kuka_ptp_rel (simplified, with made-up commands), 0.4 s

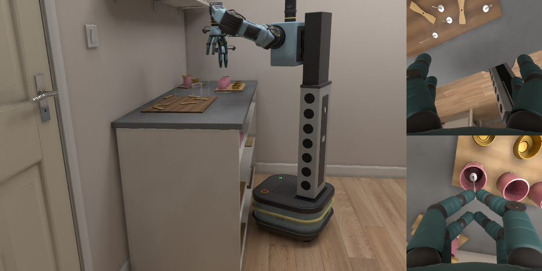R joints 96 22 -93 53 -85 92 81, 611 -184 978, 0 0 -100, -64 77 0, 0, tips 18 -6 131, 19 9 132, -19 6 131, -19 -8 131. L joints 144 75 -117 124 -64 104 -41, 350 291 1095, 0 0 -100, 0 -100 0, 112, tips 19 66 131, 19 -66 131, -19 -66 131, -19 66 131. Torso joints 672. Base. Camera -713 1925 1171, 56 -78 -27, -82 -58 -4

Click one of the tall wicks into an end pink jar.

R: PTP_REL {A1 -1.99, A2 0.27, A3 -0.51, A4 0.57, A5 -0.74, A6 -2.16, A7 0.28}
